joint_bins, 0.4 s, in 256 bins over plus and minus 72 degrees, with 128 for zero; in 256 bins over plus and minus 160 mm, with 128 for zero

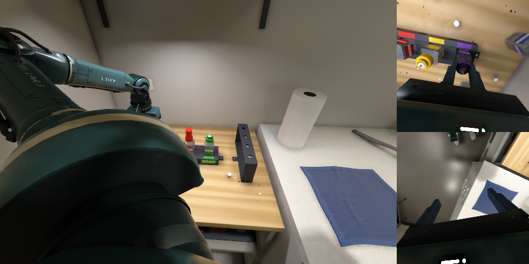R joints 123 33 -95 101 -60 97 -111, 402 -112 1239, 0 0 -100, 0 100 0, 110. L joints 54 121 -85 100 -75 61 -151, 169 633 991, 0 1 -100, -80 60 0, 28. Torso joints 477. Base. Head 60 38. Camera 73 74 1418, 40 68 -61, 87 -50 0

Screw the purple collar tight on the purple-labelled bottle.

128 128 128 128 128 128 128 255 128 128 128 128 128 128 125 43 128 128 128 128 128 128
